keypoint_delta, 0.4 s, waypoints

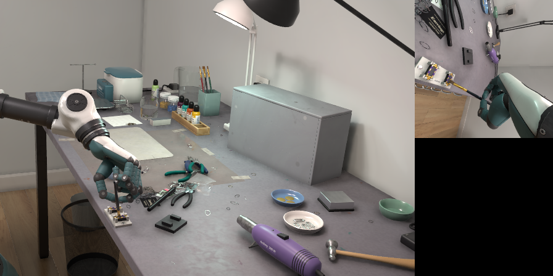R -142 483 945, 3 77 -64, 100 1 5, 0, tips 17 36 106, 19 53 108, 6 43 71, -9 40 62, -22 39 57. Base. Camera 1313, 3 33 95, 100 -8 0

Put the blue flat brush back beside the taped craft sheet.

R503485493501501501501501501t500500500i500499499m500500500r500500500l501501500 B500500500
